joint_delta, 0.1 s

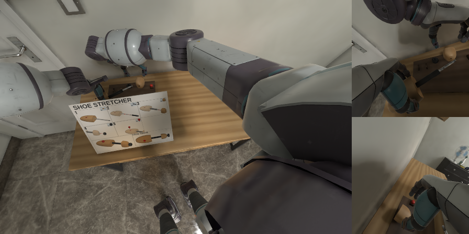R joints 83 13 -85 57 52 -113 158, 801 -140 122, 9 -9 -99, -40 -92 4, 74, tips 21 11 153, 30 105 154, 6 105 155. L joints 108 33 -124 102 49 -51 92, 704 88 132, -12 -3 -99, -99 -1 12, 72, tips 22 -13 153, 30 -104 155, 6 -106 154. Torso joints 532. Base. Camera 129 -32 748, 39 -23 -89, -51 -86 0

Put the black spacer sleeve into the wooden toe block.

R485473505441489498559501t500500500i500500500m500500500 L500505498508493492508441t502461492i499526496m500514498 B500500500
